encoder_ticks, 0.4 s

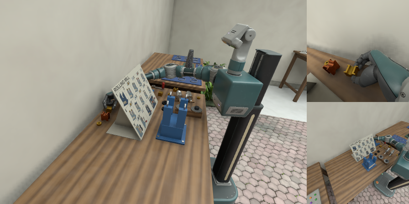R joints 79 37 -91 64 121 -24 22, 741 -67 780, 4 78 -62, 100 -4 1, 26, tips 15 26 125, 24 67 126, 6 67 126, -10 40 66, -22 39 60. Torso joints 507. Base. Camera 526 863 1362, -6 -87 -49, -100 2 8
2945,2465,1015,2778,3425,1779,2303,26,15,26,125,24,67,126,6,67,126,-10,40,66,-22,39,60,507,0,0,2048

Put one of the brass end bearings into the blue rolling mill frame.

2944,2466,1015,2779,3425,1778,2302,9,17,49,117,22,57,122,5,57,121,-10,40,62,-21,39,57,507,0,0,2048
